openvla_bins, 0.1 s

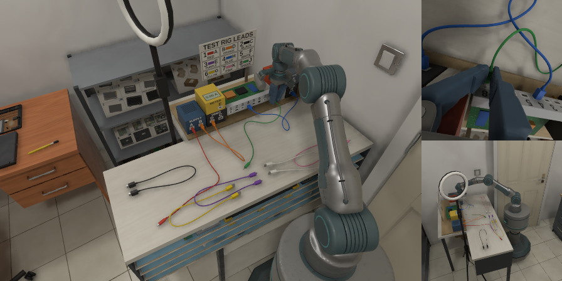R 297 -191 1267, 1 69 72, -90 32 -30, 8. Base. Camera 873, -6 -68 -73

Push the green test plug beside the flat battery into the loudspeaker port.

127 127 129 128 128 128 17 128 128 128
